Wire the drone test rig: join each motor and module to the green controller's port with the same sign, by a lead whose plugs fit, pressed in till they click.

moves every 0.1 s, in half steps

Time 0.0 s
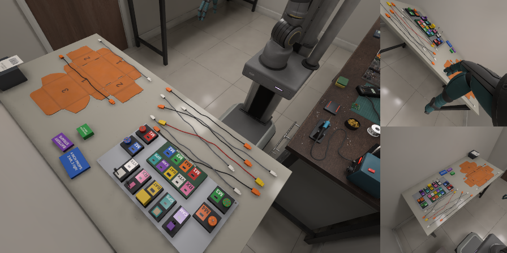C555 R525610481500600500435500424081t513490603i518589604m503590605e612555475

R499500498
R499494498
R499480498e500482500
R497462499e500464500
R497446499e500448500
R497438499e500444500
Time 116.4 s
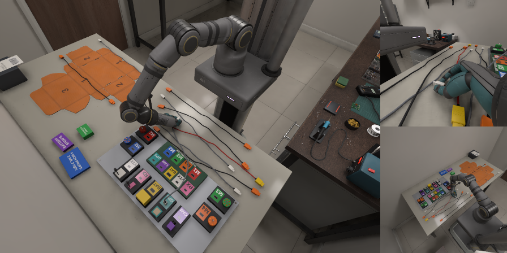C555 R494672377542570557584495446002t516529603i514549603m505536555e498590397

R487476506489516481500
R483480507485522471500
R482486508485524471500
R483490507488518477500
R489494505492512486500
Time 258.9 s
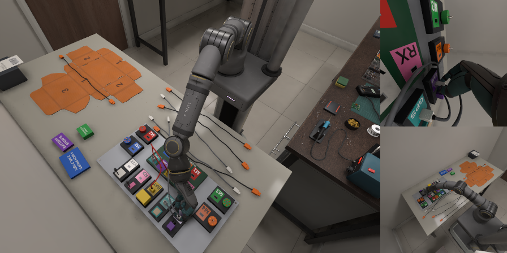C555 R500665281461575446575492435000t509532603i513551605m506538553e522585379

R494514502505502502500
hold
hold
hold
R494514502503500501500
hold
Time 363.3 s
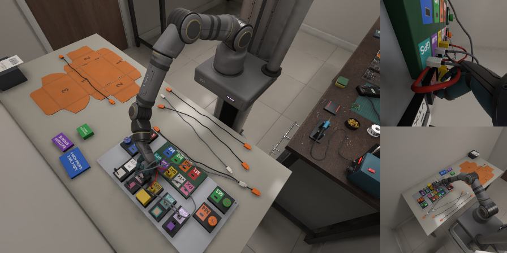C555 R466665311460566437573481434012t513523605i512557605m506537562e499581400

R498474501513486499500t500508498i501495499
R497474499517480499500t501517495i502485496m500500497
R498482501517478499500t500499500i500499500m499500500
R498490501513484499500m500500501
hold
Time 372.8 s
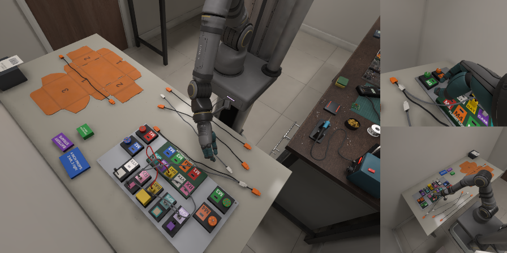C555 R529647322544583466466480408009t513525604i513555605m506537562e526551406

R583564466507536456500
R576570469503534462500
R561572474501530471500
R540566483499522483500
R524554490
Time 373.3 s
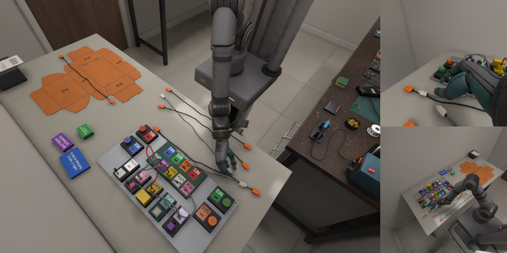C555 R544661315555571456443494418009t513525604i513555605m506537562e527561392

R509536496498506496500
R502520499
hold
hold
hold
R505498496t500497500i500502500
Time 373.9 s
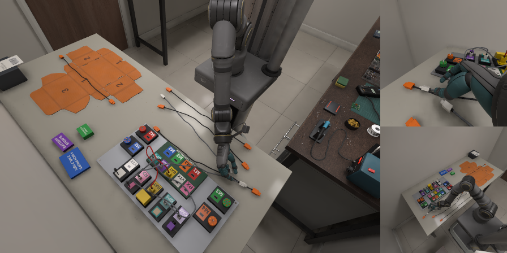C555 R546666314555570455440495420009t513525604i513555605m506537562e527565389

R512500493
R522502486500502500500
R529504481
R531510480500504500500
R529518481
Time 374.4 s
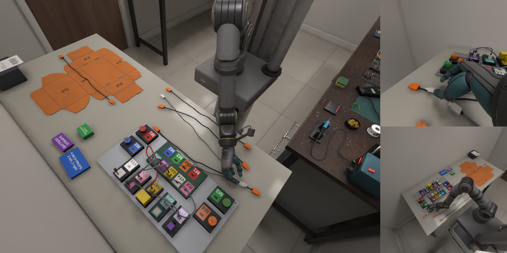C555 R550666311554570454439495421012t513522604i513556605m506537562e529566386

R520522487
R511522491
R504516494
R498510494
R494504492
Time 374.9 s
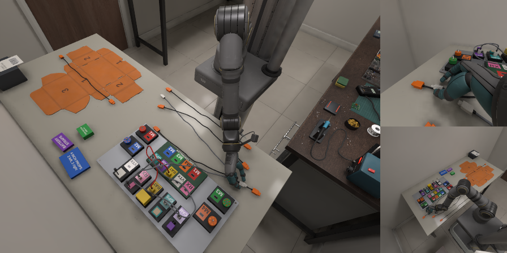C555 R553671309554570453439495421012t513522604i513557605m506537562e531570383

R491502489t500502500i500498500
R490500487t500504500i500496499
R490500487t500501500i500498500
R490500487t500504499i500495499
R491502489t501510497i502490497m500500498
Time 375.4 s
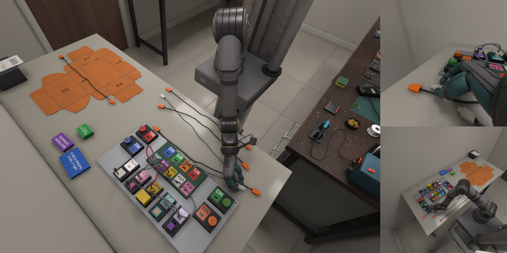C555 R551671306554570453439495421008t513524604i513553605m506537562e530571382

R492504491t500500501i500501500m499500500
R494504492i499505501
Rt499495502i498507502m500500501
hold
Ri500501500
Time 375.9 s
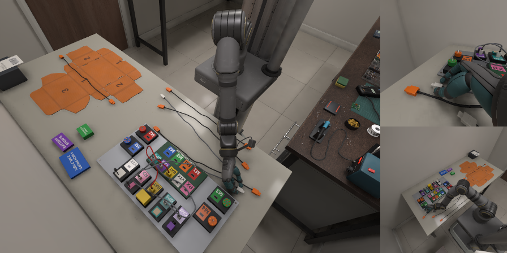C555 R550672305554570453439495421009t513525605i512555606m505537562e529572382

Rt499499500
hold
hold
Rt499498499
hold
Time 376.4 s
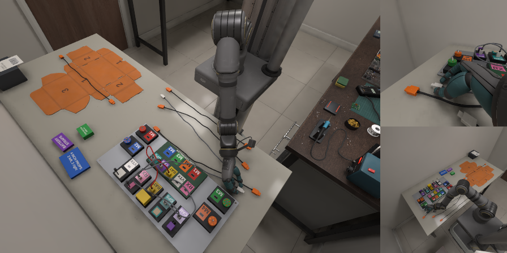C555 R551672305554570454439495421009t513525605i513555605m505537562e529572382

R500502500500504500500
R501502502500510500500
R502504504500516500500
R502506504500520500500
R502508504501516502500t498499501
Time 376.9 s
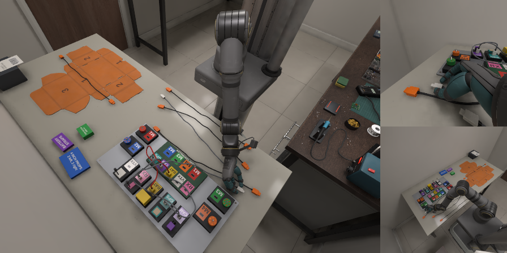C555 R551672305551570450433495426009t514524603i513555605m505537562e532572381

hold
hold
R500506500502502499500t497501501i500496500
Rt497502500
Rt497503500i500496500
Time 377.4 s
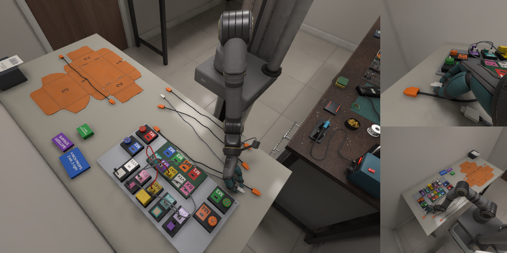C555 R551672305548570448430495429006t515526604i513553605m505537562e534572381

Rt497504500i500495500
Ri500495500
Rt497500500
Rt498506498i501493497
Rt499513496i502487495m500500497
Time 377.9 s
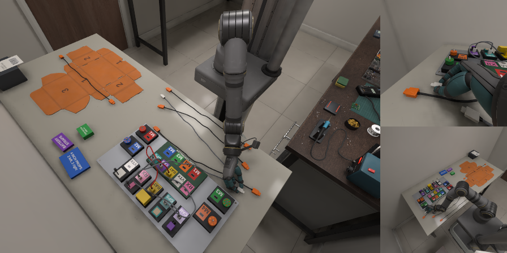C555 R551672305548570448430495429004t515527605i513550606m505537562e534572381

Rt500518493i503483492
Ri503484493
Rm500500497
hold
hold
R498490501501498502500m500500497
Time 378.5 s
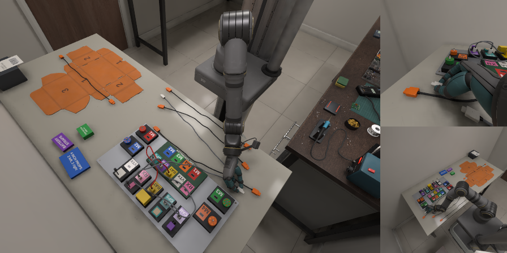C555 R551672305548570448430495429001t516529604i514549605m506537557e534572381

R498470501499498503500
R496432502495494509500
R491396504492492512500t499511496i502489496m500500498
R483366505490490517500t498507498i501493498m500500498
R475352507490488522500m500501498
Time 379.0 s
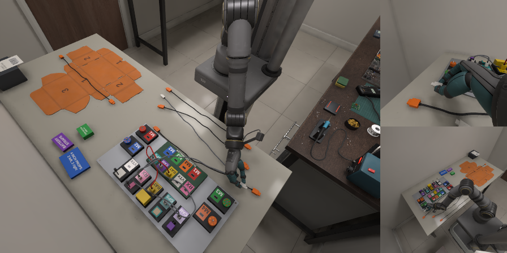C555 R550658305546572447433488426002t515529604i514549605m506537554e535561388

R466348506487486530500t499508498
R457350506486486534500t500509497i501492497
R444356502485486541500t501508498i501492498
R434362498486486548500
R421372493484484555500
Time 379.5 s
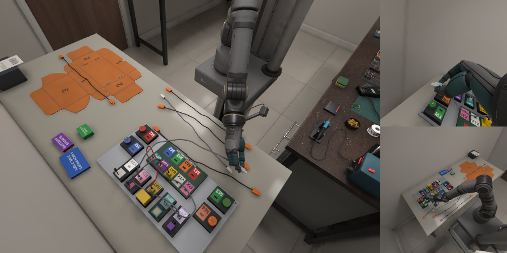C555 R540627306532577444447465423003t514528604i513550606m506538553e540546408

R414384487485484561500
R407404481487482565500
R405424478490482568500t500509497
R406448475492480567500t501511496i502490496
R410466474494478568500t501512496i502488496
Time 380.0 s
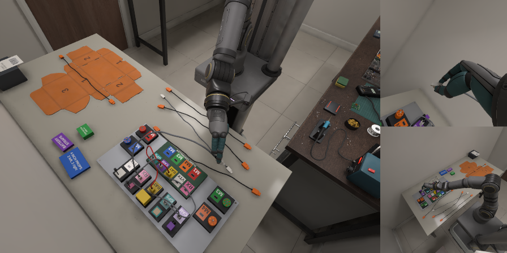C555 R521607302502580440480441422002t514529604i513550606m506538553e539543414

R417488475498476566500t501514495i502486494
R427504477501474567500t501515495i503485494
R439522485504472566500t501517494i503483493
R448534492508472564500
R462550499512470562500e485520470
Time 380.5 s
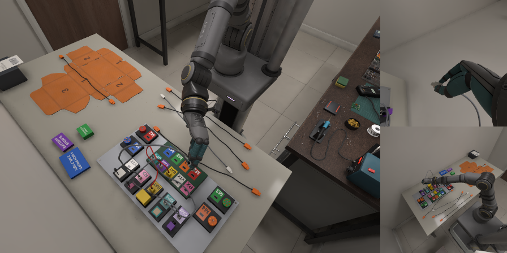C555 R505608298476575438525443421002t515529604i513549605m506538553e533547409

R475560507514466562500t501514495i502486495
R491574519518464557500t501513496i502488496
R505584531522462556500t500507498i501493498
R518600542525462552500
R530612548526462550500
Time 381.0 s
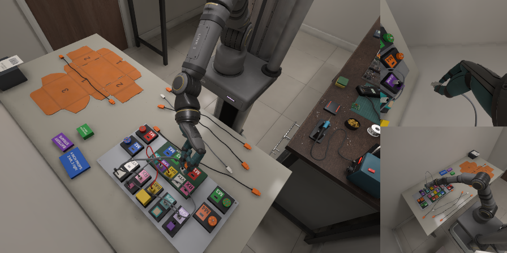C555 R503624302461569439563473428003t515529604i513550606m506538553e531550404

R533626547525468537500
R527634538519476524500
R513630520
R501618502
R493592488503500501500
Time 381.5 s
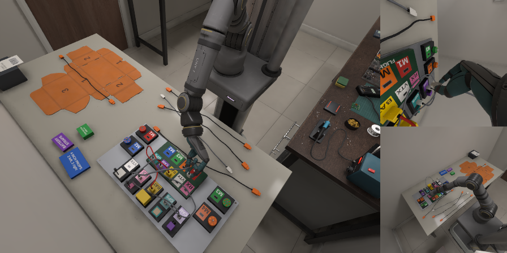C555 R507651308458569441578494437003t515529604i513550606m506538553e528558395

R489566485
R491538489501500502500
R493518494
hold
R497502499
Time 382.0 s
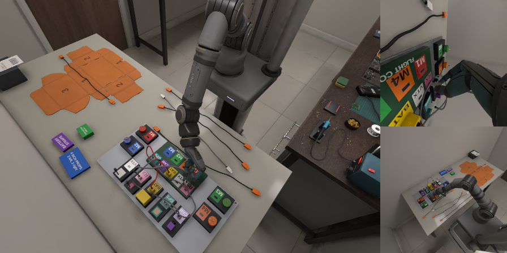C555 R506660306457569442578495437003t515529604i513550606m506538553e525564390

R498500501
hold
hold
R497504499504496498500
R497510499506492498500
R497514497507488497500
